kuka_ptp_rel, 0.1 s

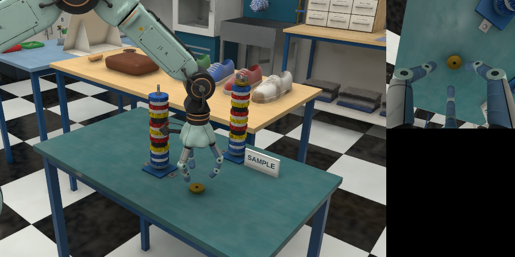R joints 36 50 80 6 44 -40, 463 -354 73, 1 -1 -100, 100 -1 1, 64, tips 0 -40 147, 34 20 147, -35 21 147. Torso joints 279. Base. Camera -248 -930 612, 70 58 -41, 65 -76 2

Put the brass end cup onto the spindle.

PTP_REL {A1 0.02, A2 0.03, A3 0.16, A4 0.40, A5 -0.14, A6 -4.57}
GRIP(63.2)
